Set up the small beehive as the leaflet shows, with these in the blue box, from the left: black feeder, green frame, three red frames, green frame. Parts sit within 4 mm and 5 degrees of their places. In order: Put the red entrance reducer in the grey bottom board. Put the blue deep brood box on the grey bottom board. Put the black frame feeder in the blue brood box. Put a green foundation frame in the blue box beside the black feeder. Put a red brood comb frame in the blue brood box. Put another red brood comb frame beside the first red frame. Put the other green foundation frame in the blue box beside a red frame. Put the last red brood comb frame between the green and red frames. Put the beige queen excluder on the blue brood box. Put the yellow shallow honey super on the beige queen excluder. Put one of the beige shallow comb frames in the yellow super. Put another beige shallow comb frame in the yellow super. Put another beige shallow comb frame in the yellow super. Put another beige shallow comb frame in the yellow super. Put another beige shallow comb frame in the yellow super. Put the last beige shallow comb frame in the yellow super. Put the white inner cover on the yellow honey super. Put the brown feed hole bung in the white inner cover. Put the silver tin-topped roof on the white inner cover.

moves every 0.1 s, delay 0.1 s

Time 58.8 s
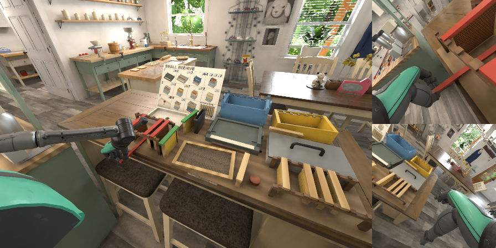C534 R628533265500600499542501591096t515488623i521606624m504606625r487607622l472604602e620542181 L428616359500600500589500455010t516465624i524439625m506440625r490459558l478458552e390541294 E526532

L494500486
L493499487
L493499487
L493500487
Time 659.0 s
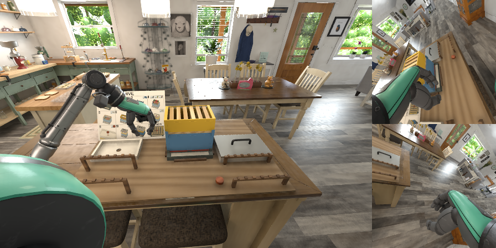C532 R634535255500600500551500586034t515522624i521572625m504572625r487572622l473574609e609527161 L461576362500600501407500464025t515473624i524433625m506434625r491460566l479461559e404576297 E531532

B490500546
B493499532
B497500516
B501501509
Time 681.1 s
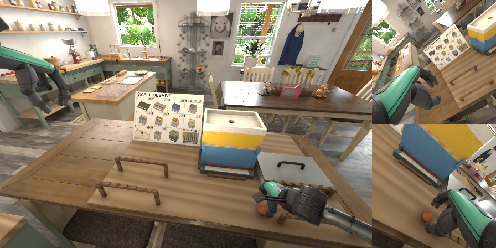C532 R571630327500600501515499599049t515515625i523579626m506580625r490540566l478539560e622565237 L418537335499600500484500401026t515474624i523433626m506432625r490460566l479461560e378549264 E509532

hold
R500508500
R500517500
R499518499500499500500
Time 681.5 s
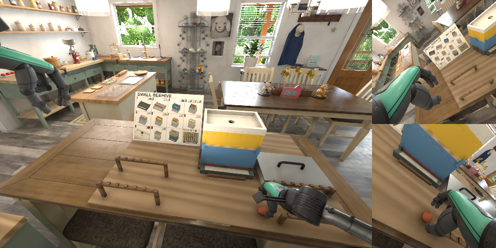C532 R571632327500600501515499599049t515515625i523579626m506580625r490540566l478539560e622567237 L418537335499600500484500401026t515474624i523433626m506432625r490460566l479461560e378549264 E509532

R500514499
R500508500
hold
hold
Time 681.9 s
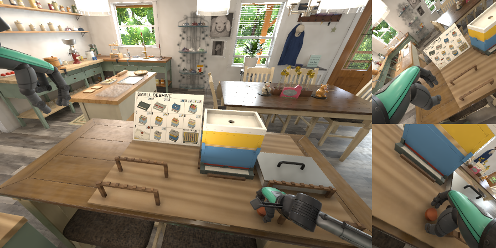C532 R571637327500600501514499599049t515515625i523579626m506580625r490540566l478539560e621568237 L418537335499600500484500401026t515474624i523433626m506432625r490460566l479461560e378549264 E509532

hold
Rt500507500i500494500m500494500
Rt500512500i500489500m500489500
Rt500513500i500488500m500488500
Rt500503499i500498499m500499499
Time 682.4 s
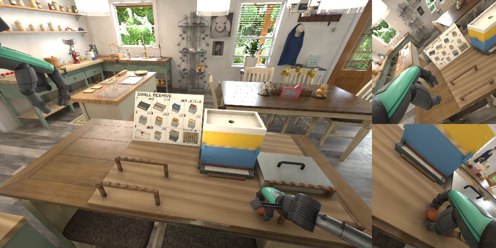C532 R571637327500600501514499599031t515524625i523570626m506570626r490540566l478539560e621568237 L418537335499600500484500401026t515474624i523433626m506432625r490460566l479461560e378549264 E509532

Rt501506498i500497499m500498499r500500498l501500498
Rt501510497i500496498m500497498r500500497
Ri500495499l501501497
Ri499495499m500496499r500500497
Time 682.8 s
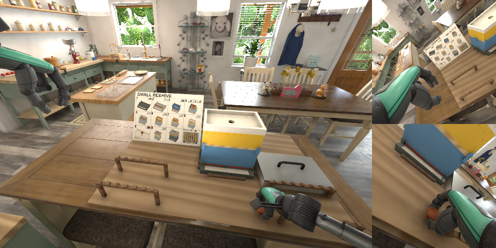C532 R571637327500600501514499599029t515526624i524570625m506570625r490540564l479539558e621568237 L418537335499600500484500401026t515474624i523433626m506432625r490460566l479461560e378549264 E509532

Rr500500497l501500497
Rr500500497l500500498
Rr500500497l500500498
R500495500r500500497l500500498
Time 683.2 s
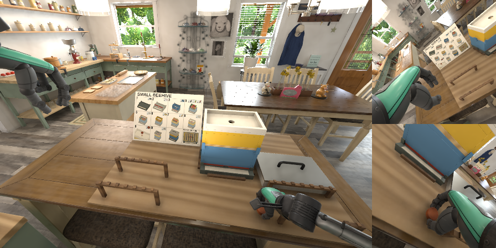C532 R571637327500600501514499599029t515526624i523570625m506570625r490540560l479540555e621568237 L418537335499600500484500401026t515474624i523433626m506432625r490460566l479461560e378549264 E509532

R500486500
R500478502r500501498l500501498e504490503
R499473505e504489505
R497467510
